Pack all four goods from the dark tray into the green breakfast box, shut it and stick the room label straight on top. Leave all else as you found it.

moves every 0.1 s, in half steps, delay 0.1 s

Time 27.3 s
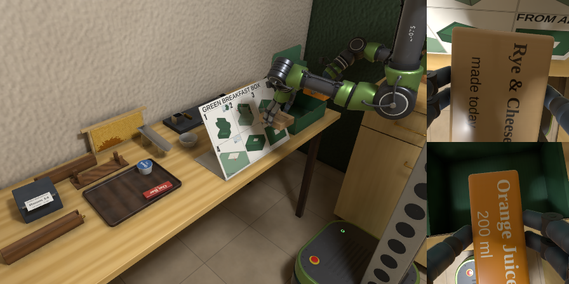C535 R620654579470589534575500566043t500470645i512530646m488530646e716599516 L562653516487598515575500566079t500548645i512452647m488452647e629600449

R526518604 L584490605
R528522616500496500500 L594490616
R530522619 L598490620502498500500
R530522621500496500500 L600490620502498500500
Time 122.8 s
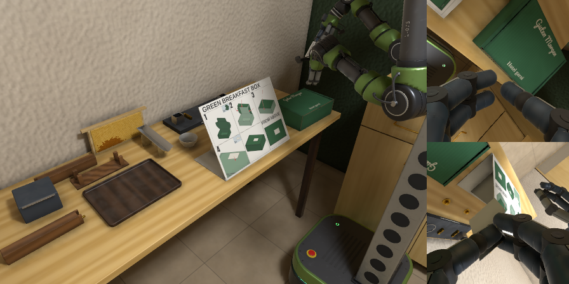C535 R620609605453569445532455417000t500495644i512504645m488504646e691600553 L601631554505591540510460591004t500511645i512490646m488490647e630596437

hold
hold
hold
hold
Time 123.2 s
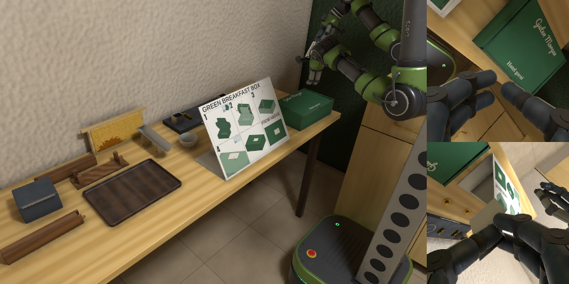C535 R620609605453569445532455417000t500495644i512504645m488504646e691600553 L602630554505592540510460591004t500511645i512490646m488490647e630596436

R508542496500506500500 L513520524500508500500
R518586495500510500500 L528540551500514500500
R528626493500516500500 L544556575502520500500
R532640491500518500500 L551560584502522500500
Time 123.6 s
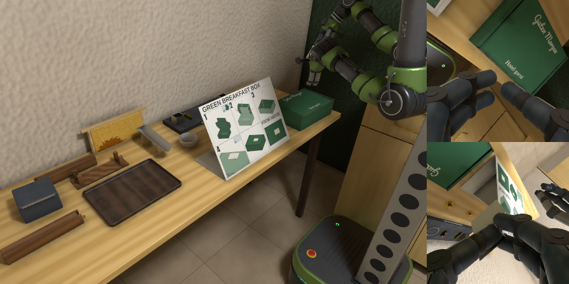C535 R622619605451569446529455416000t500495644i512504645m488504646e694600548 L605635560507592540515460590004t500511645i512490646m488490647e627597441

R534644491500518500500 L553562588502522500500
R534644489500518500500 L551558584500522500500
R536644487502520498500 L536542561
R534636487502520498500 L521524535
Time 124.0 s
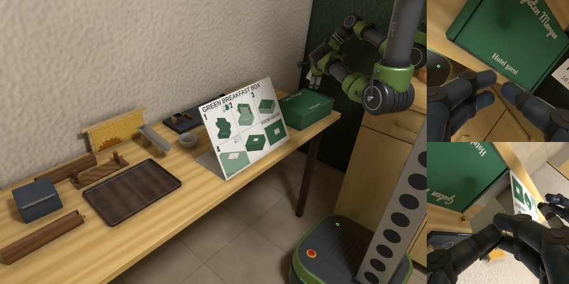C535 R627642604446568451521454413000t500495644i512504645m488504646e699601539 L612644573511592539525460588004t500511645i512490646m488490647e622600452

R526600489
R516558491
hold
R504506496502502500500
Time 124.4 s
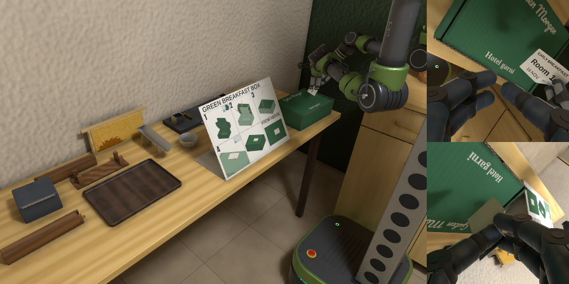C535 R630654603444569455515455412000t500495644i512504645m488504646e701600535 L614646575512591539526460588004t500511645i512490646m488490647e621600454

hold
hold
R478514505498486496500 L494518510500510500500
R456528513494474494500 L485540522498518502500
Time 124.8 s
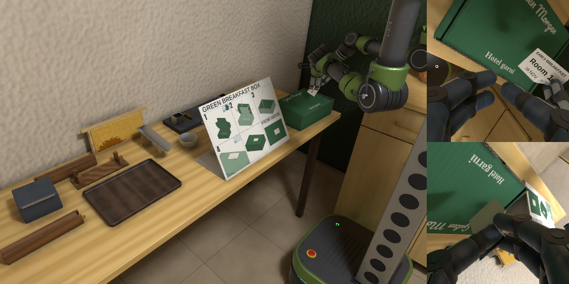C535 R630655603444569455516455412000t500495644i512504645m488504646e701600535 L613646575512591539527460587004t500511645i512490646m488490647e621600454

R437542518492462492500 L479556533498526502500
R435548520490462492500 L473564539496528502500
R453550517492470494500 L473566541496530502500
R478550513 L473566539496530502500
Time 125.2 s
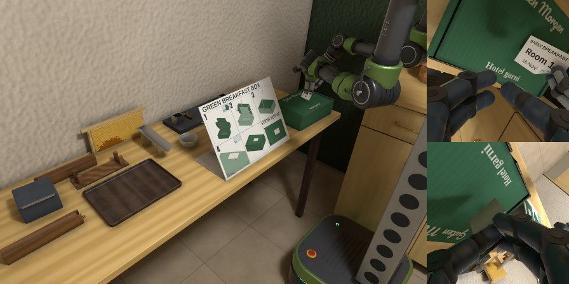C535 R621662606457569442530450419000t500495644i512504645m488504646e693600550 L610656581516592535540462583004t500511645i512490646m488490647e619601465

R500544510 L475564537496530502500
R514538510 L479560533498530502500
R520534513 L483544523498522502500
R522534515502500498500
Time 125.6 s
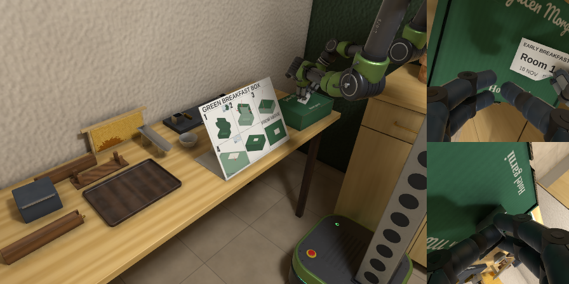C535 R621669607459569440533449420000t500495644i512504645m488504646e691600554 L606665587520593530553464577004t500511645i512490646m488490647e614600477

R519536517
R520534515
R516524509
hold
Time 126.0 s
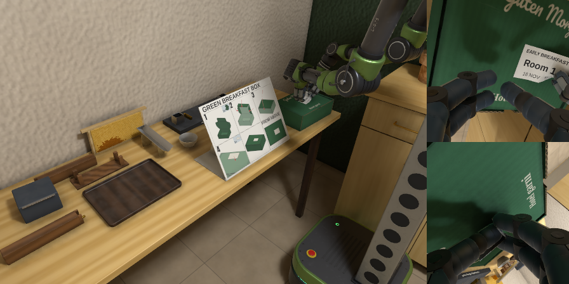C535 R624674610460569440532449420000t500495644i512504645m488504646e690599557 L605667588521593529555464576004t500511645i512490646m488490647e613599479

hold
hold
R502500500500500500500
hold
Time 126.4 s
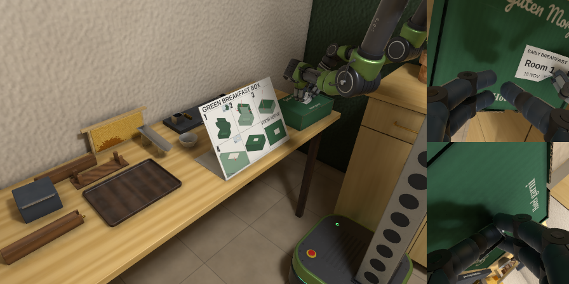C535 R624675610460569440532449420000t500496644i512504645m488504646e690599557 L605667587521593529554464576004t500511645i512490646m488490647e613599479

hold
hold
hold
L511504518504492496500
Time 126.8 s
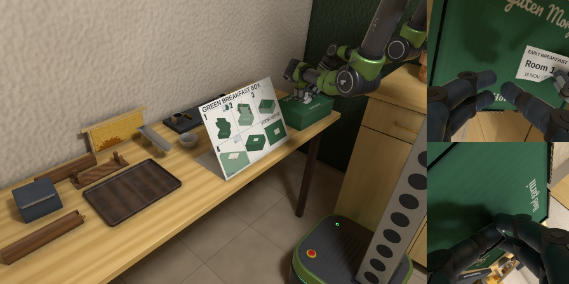C535 R624675611460569440532449420000t500496644i512504645m488504646e690599557 L606667587521593529555464576004t500511645i512490646m488490647e613599479

L523510539508486494500
L534516557512480492500
Rt500503499i500494497m500495497 L538518563514478492500
Rt500502500i500495498m500496498 L538518561514478492500
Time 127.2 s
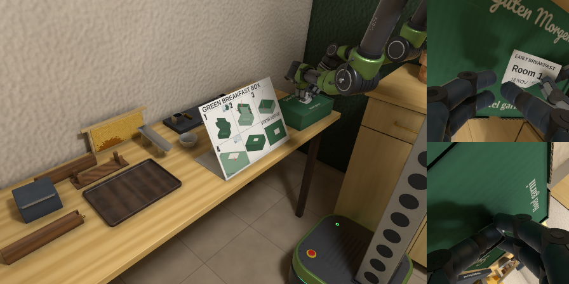C535 R624675610460569440532449420000t500496644i512504645m488504645e690599557 L610669595521591536547459578004t500511645i512490646m488490647e613599483

Rt500503499i500494497 L534522553512480494500
Rt500504498i500493496m500494497 L525528537508486496500
L517534523
L510536508
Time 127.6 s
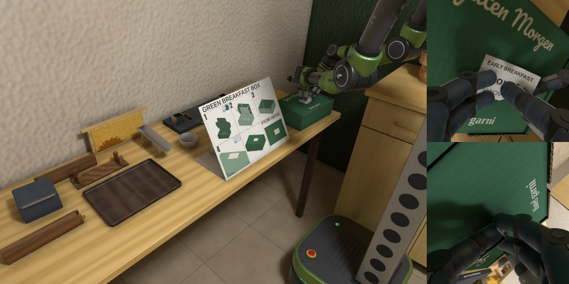C535 R624675610460569440532449420000t500496644i512504645m488504645e690599557 L614673602520589542539454580004t500511645i512490646m488490647e613598487

Rt500503499i500494498m500496498 L504534502502498500500
R502498496t500501499i500498499m500499499 L502524498
Rt500499500i500501500m500501500
R502496494t500498500i500502500m500502500 Li500496502m500497501
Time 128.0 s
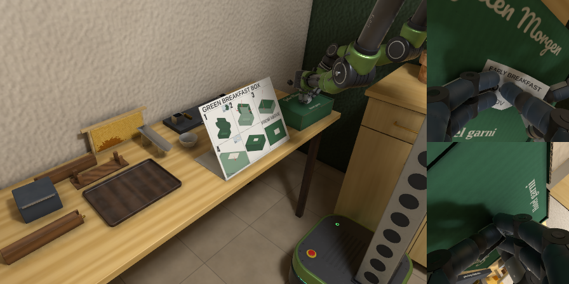C535 R625675610460569440532449420000t500495644i512505646m488504645e690599557 L614677603520588543538453580000t500511645i512494645m488493645e613597490

R502494492t500497500i500504500m500504500 Lm500496502
R504494490t500496500i500504500m500505500 Li500494503m500495503
R504492488t500488501i500510501m500511501 Li500493503m500494503
R504492488t500486501i500509501 Li500492504m500493503
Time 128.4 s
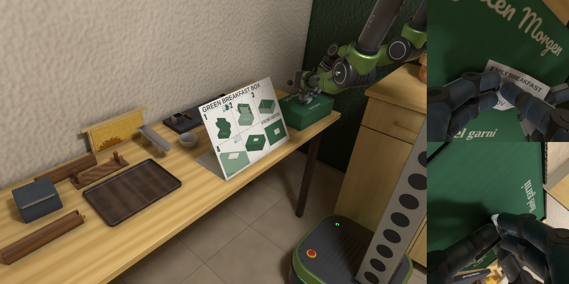C535 R625674609460569440532449420004t500489644i512510646m488510646e691599555 L614677603520588543538453580000t500511645i512494645m488494645e613597490

R504492490t500487501i500507501m500507501 Li500491504m500492503
R502494492t500489501i500504500 L502508498i500490504
R502496494t500491501i500502500m500502500 Li500490504m500491504
R504498498t500493502 Li500489504m500491504
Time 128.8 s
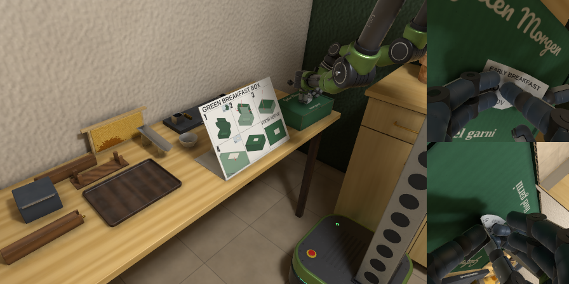C535 R626673608460569440532449420021t500479644i512517646m488517646e691600554 L614676603520588543538453580001t500511645i512493645m488493645e613597490

R508498502 Li500489505m500490504
R514496508t500503501 Li500488505
R520496515t500506500 Lm500489504
R525496521 Li500488505
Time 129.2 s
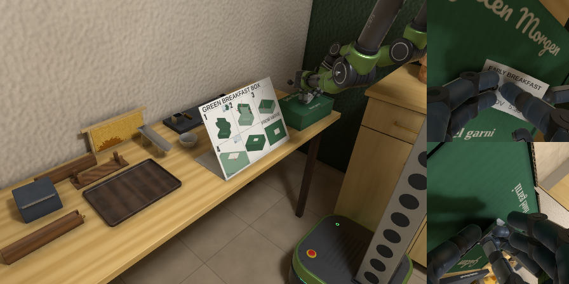C535 R627673609460569440532449420023t500477646i512518646m488518646e692600554 L614676603520588543538453580002t500511645i512493646m488492646e613597490

R529496525t500503499 Li500487505m500489504
R535494527
R539492529t500497500i500505500m500505500 L502508494t500504500i500482504m500484503
R543480527t500488500i500513500m500513500 L502492496496502500500t500506500i500479504m500481503
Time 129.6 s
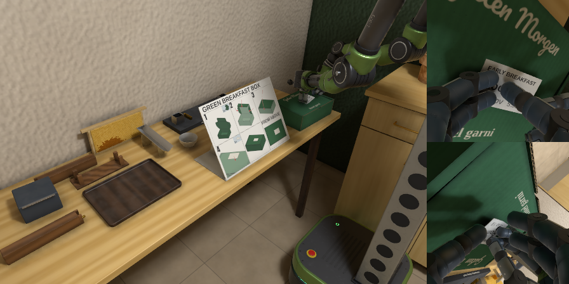C535 R632672613460569440532449420022t500480645i512519646m488519646e692599556 L614676603520588543538453580004t500512645i512492646m488491646e613597490

R545468523498500498500t500486500i500514500m500514500 L502478496494504504500i500477504m500480503
R552454510492500494500 L506476498484512509500i500478503m500481502
R556448490486500490500 L510482500476518515500
R563444476480500485500 L512488504467524521500i500490501m500494501
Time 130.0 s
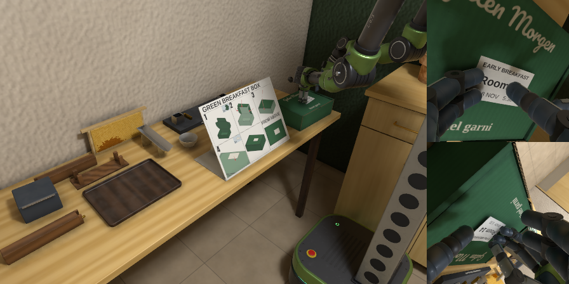C535 R640666616461568438531446421049t500466645i512532647m488532646e693600556 L615673604519591536543459580027t500517645i512473649m488472648e613597490

R563446470478498485500i500501500 L512494508465526525500i500497500m500508499
R547460477482498487500 L512496510463526527500i500509499m500512499
R526476487 L512500510461526527500i500514498m500511498
L512498510461526527500i500512498
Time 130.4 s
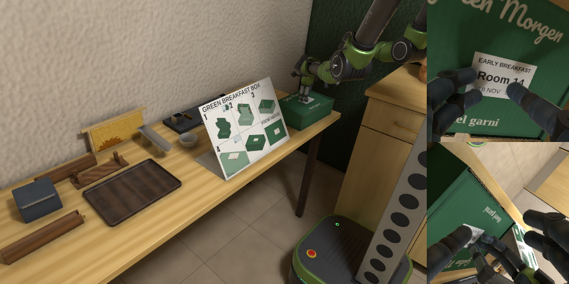C535 R648660612466565432527437427050t500466645i512533647m488533646e694600554 L617673605509598516558481579021t500517645i512477648m488481647e613593501

R504496496 L512500508463526525500i500507498m500503499
R502498496500500500500 L508508506473520519500
R500498496 L506518502484512511500i500502500
L502526498i500501500
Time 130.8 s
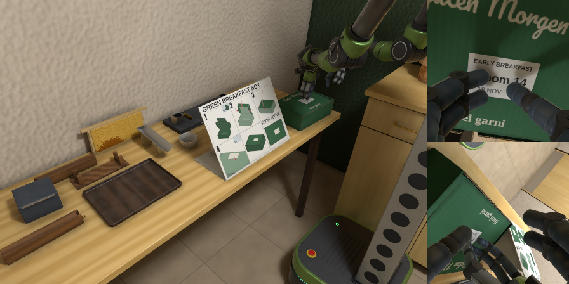C535 R649659612466564431527436428050t500466645i512533647m488533646e694600554 L618675606499600499568501573017t500517645i512483647m488483647e614587513

L500526496
L500518496
L498512494t500503501i500498500m500499500
L500496496t500504501
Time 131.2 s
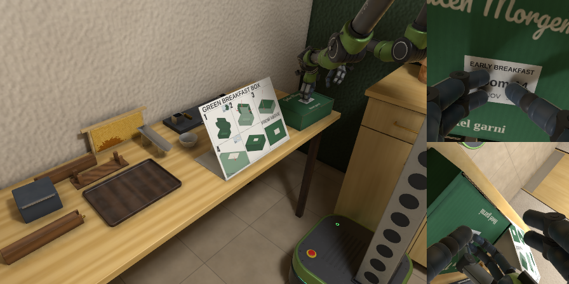C535 R649659611466564431527437427050t500466645i512533647m488533646e694600554 L619676606498600499569502573015t500516645i512483646m488483647e614585516

L502480498t500505501
L512478506
L520480513
L520496511t500499500
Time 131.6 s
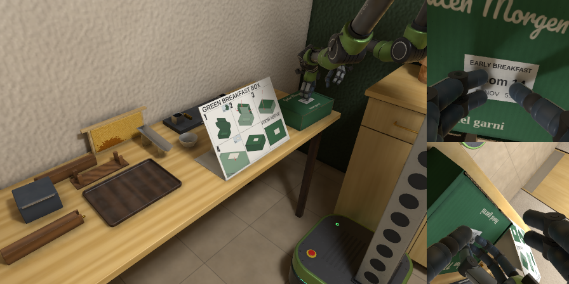C535 R648659612466564431527436428050t500466645i512533647m488533646e694600555 L619675607498600498569502573021t500520645i512482646m488483647e614586515

L512512504
L504522500
L502524500
L500518500
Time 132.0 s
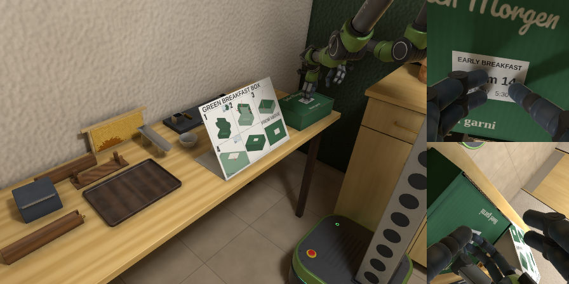C535 R649659612466564431527437428050t500466645i512533647m488533646e694600554 L621676608499600498569502573019t500519645i512482646m488483647e615584518

L498510496t500506501i500496500m500495500
L498488494t500517501i500486500m500487500
L498460492t500523501i500481500m500482500
L503428482504500504500t500523501i500483500
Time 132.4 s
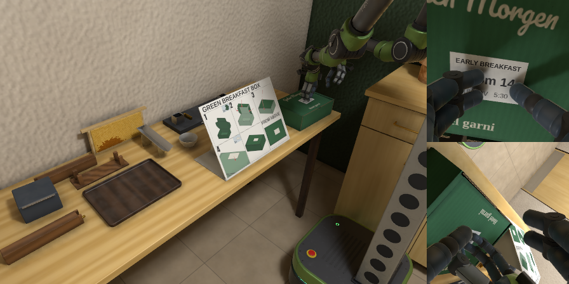C535 R648659612466564431527437428050t500466645i512533647m488533646e694600555 L621675609499600498569502573042t500530645i512471646m488472647e615584517

L505404466510500510500t500508500i500495500m500494500
L508392446513500516500t500498500i500501500m500499500
L508390436515500519500t500494500m500501500
L506416446514500514500i500502500
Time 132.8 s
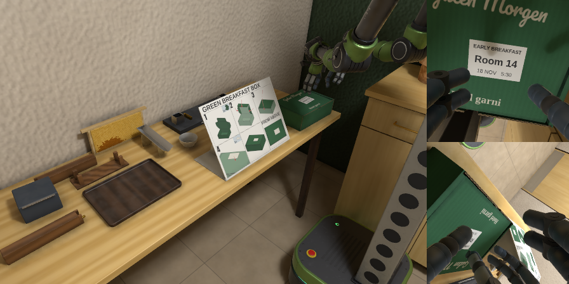C535 R649659612466564431527437428050t500466645i512533647m488533646e694600554 L622660603492600504569502572054t500536646i512466646m488466647e617593502

Lm500501500
L500478486
hold
L500496498
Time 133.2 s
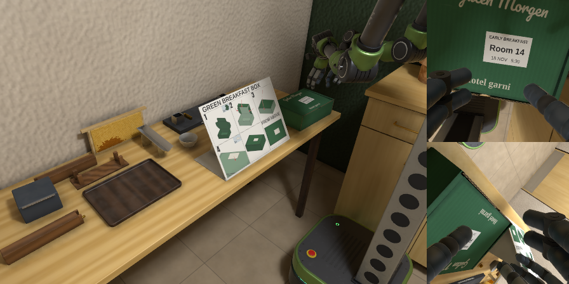C535 R648659612466564431527437428050t500466645i512533647m488533646e694600555 L622654600488599508569502573051t500534646i512466646m488467647e618595496

hold
hold
hold
R500498494
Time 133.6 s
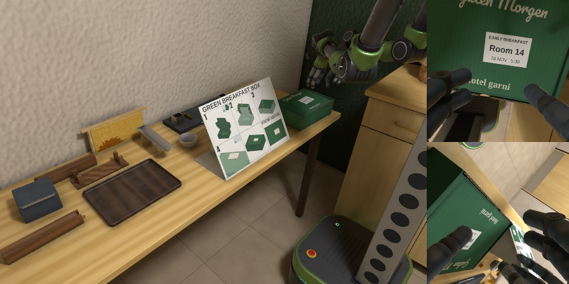C535 R649659612466564431527437428050t500466645i512533647m488533646e694600554 L622654599488599508569502573051t500534646i512466646m488467647e618595495

L500498496
hold
R500498496
hold
hold
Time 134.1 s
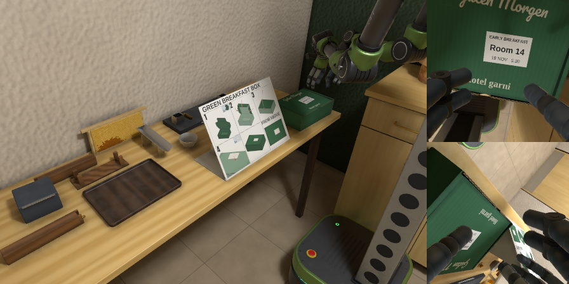C535 R648659611466564431527437428050t500466645i512533647m488533646e694600554 L622654599488599508569502573051t500534646i512466646m488467647e618595495

hold
hold
hold
hold
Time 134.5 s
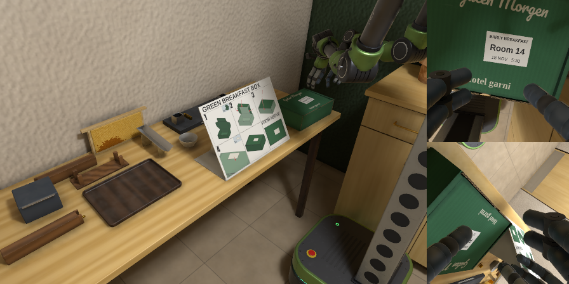C535 R649659611466564431527437428050t500466645i512533647m488533646e694600554 L622654599488599508569502573051t500534646i512466646m488467647e618595495

hold
hold
hold
hold
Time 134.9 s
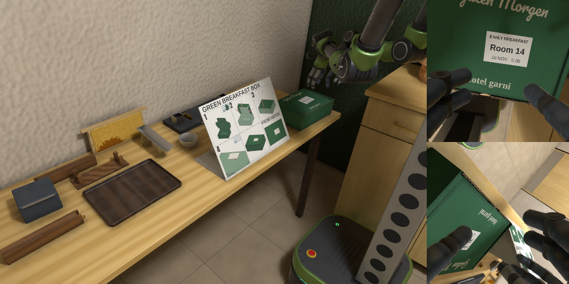C535 R649659611466564431527437428050t500466645i512533647m488533646e694600554 L622654599488599508569502573051t500534646i512466646m488467647e618595495

done
